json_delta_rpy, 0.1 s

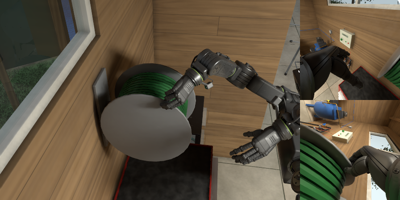R 583 147 1619, 82 4 -58, -3 100 2, 8, tips 13 28 105, 16 48 105, 4 48 105, -8 36 47, -18 35 42. L 334 237 1563, 67 -30 -68, -40 -91 0, 81, tips 13 10 103, 18 -89 104, 3 -89 105, -11 -90 102, -24 -88 86. Camera 461 915 2278, 17 -75 -64, -98 -19 -4

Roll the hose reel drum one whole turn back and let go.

{"right": {"position": {"x": -12.5, "y": -0.4, "z": -7.1}, "rotation": {"roll": -0.1, "pitch": -3.4, "yaw": 0.0}, "grip": 0.24, "thumb": {"thumb_x": 0.0, "thumb_y": -1.2, "thumb_z": -0.2}, "index": {"index_x": 1.2, "index_y": 0.8, "index_z": -0.2}, "middle": {"middle_x": 0.2, "middle_y": 1.6, "middle_z": -0.2}, "ring": {"ring_x": 0.0, "ring_y": -1.0, "ring_z": 2.0}}, "left": {"position": {"x": -0.5, "y": 0.1, "z": 0.1}}}
